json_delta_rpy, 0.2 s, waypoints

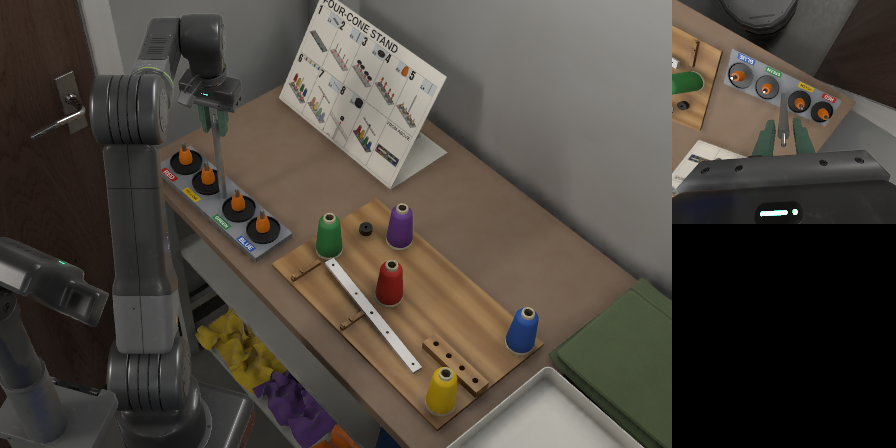R 603 99 223, 0 0 -100, 2 100 0, 25. Base. Camera -595 -490 1469, 63 18 -76, 28 -96 1

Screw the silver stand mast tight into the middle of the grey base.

{"arm": {"position": {"x": 0.0, "y": 0.2, "z": -0.7}, "rotation": {"roll": 0.0, "pitch": 0.1, "yaw": 0.1}, "grip": 0.09}, "base": {"forward": -0.2, "left": 0.1, "turn_left": 0.0}}
